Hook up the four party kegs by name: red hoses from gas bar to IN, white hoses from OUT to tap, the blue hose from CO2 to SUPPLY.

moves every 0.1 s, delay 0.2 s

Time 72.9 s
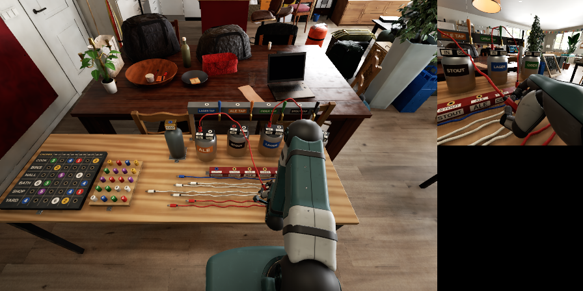C549 R551711371461567564575482564001t519535606i519558607m507545563e556598342

R486497538513502515500
R488502538512502515500
R489505539512502516500
R490507540512501516500
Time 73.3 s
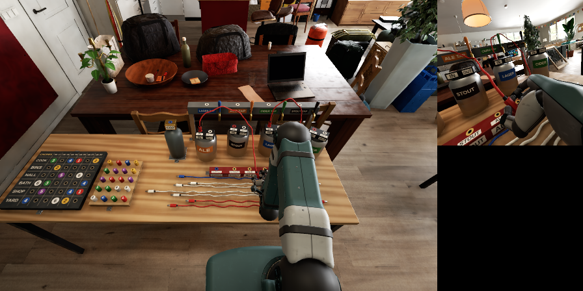C549 R545710385452547574579488560001t519535606i519558607m507545563e550604344

R491509540511501516500
R492512536510501514500
R494515530508500512500
R497516518505500507500
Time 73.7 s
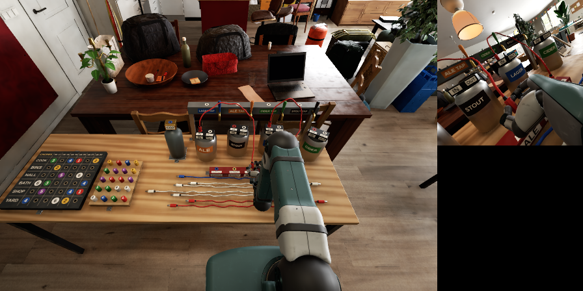C549 R540712402445523580582497558001t519535606i519558607m507545563e547616345

R500515507502500503500
R501510501t502521487i505478484
hold
Rt502519489i505477482
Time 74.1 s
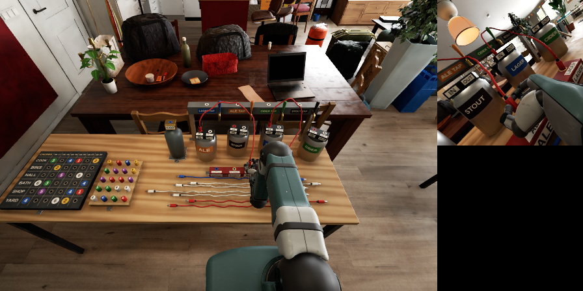C549 R539718407443515581582500558000t519536603i518558608m507545563e545625344

hold
hold
hold
R502504501
